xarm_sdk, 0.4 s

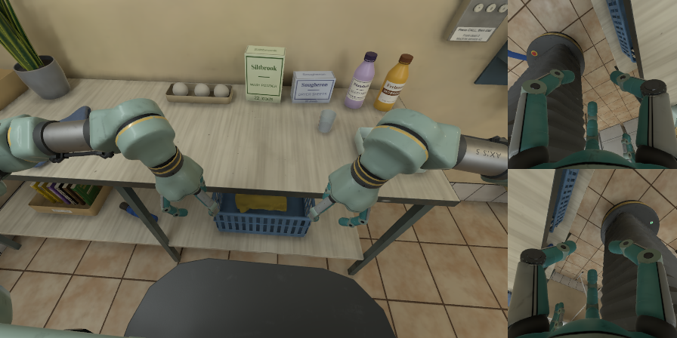R 375 -143 977, 7 18 -98, -100 -1 -7, 56, tips 0 -36 147, 31 18 146, -31 18 146. L 369 155 978, 7 -17 -98, 100 2 7, 62, tips 0 39 147, 34 -19 147, -34 -20 146. Base. Head 5 50. Camera 101 2 1438, 64 6 -77, 9 -100 0
right.set_servo_cartesian([374.7, -143.4, 977.2, -176.0, 10.1, -88.7])
right.set_gripper_position(336)
right.move_thumb(0.0, -36.1, 146.7)
right.move_index(31.0, 18.4, 146.1)
right.move_middle(-31.3, 18.0, 146.3)
left.set_servo_cartesian([368.7, 155.2, 978.0, 176.1, 9.6, 90.4])
left.set_gripper_position(369)
left.move_thumb(0.0, 38.6, 146.8)
left.move_index(33.6, -19.3, 146.9)
left.move_middle(-34.0, -19.5, 146.3)
base.move(0.0, 0.0, 0.0)
head.move(4.9, 50.0)

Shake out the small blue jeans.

right.set_servo_cartesian([375.6, -141.1, 977.7, -176.0, 10.0, -88.7])
right.set_gripper_position(334)
right.move_thumb(0.0, -35.9, 146.4)
right.move_index(30.8, 18.4, 146.1)
right.move_middle(-31.8, 18.4, 146.6)
left.set_servo_cartesian([369.6, 157.5, 977.8, 176.1, 9.7, 90.4])
left.set_gripper_position(368)
left.move_thumb(0.0, 38.3, 146.8)
left.move_index(34.2, -19.5, 146.5)
left.move_middle(-33.9, -19.7, 146.3)
base.move(12.5, 47.9, 0.1)
